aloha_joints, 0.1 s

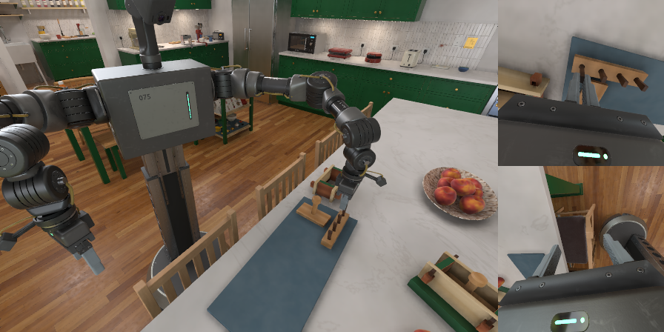R joints 116 54 -115 127 -72 3 -132, 453 -329 173, 15 6 -99, -90 -40 -16, 80. L joints 96 38 -114 65 -73 12 137, 613 424 79, 1 0 -100, 33 -94 0, 7. Torso joints 832. Base. Camera 936 -208 667, -68 47 -56, 56 83 1
[1.672, 0.665, -1.987, 1.130, -1.276, 0.214, 2.387, 0.06, 2.019, 0.939, -2.005, 2.222, -1.254, 0.047, -2.304, 0.73, 0.832, 0.000, 0.000, 0.000]

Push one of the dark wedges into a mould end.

[1.777, 0.699, -2.047, 1.227, -1.315, 0.242, 2.423, 0.00, 2.020, 0.939, -2.005, 2.224, -1.254, 0.047, -2.303, 0.73, 0.832, 0.000, 0.000, 0.000]
